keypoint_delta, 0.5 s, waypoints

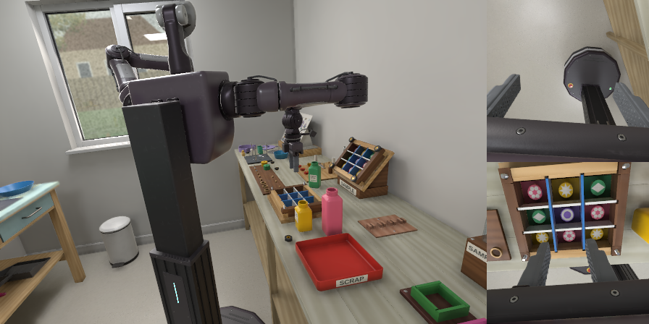R 187 363 1017, 0 100 0, 15 0 -99, 41. L -277 144 1298, 0 100 0, 92 0 -40, 110. Base. Camera 552, -3 30 95, 99 10 0

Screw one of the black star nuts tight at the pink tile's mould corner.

R499501505500500499500499499 L499502506500500499500501499 B594555526
